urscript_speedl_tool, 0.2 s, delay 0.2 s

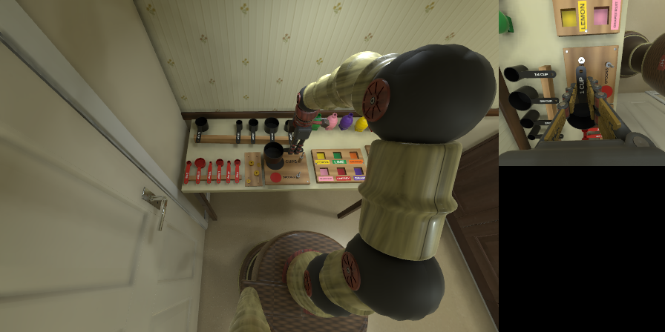R 190 733 468, 0 100 -1, 1 -1 -100, 21. Camera 866, 0 89 46, 100 0 0

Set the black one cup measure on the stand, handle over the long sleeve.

speedl(in_tool([0.031, 0.001, 0.033, 0.00, 0.00, 0.00]), a=5)
rq_move(231)
